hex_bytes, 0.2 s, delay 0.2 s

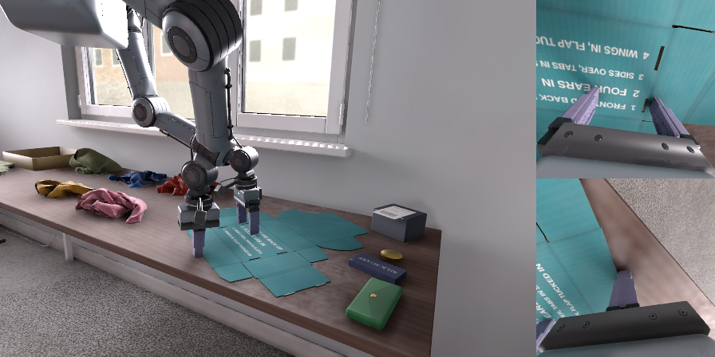R -166 373 750, -5 100 5, -91 -3 -41, 0. L -49 371 941, 7 100 4, -43 0 90, 90. Base. Camera 387, 1 23 97, 100 -4 0

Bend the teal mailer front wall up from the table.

7FB7EE7B28CC6A679FFDC8008008008008008000AE800800800
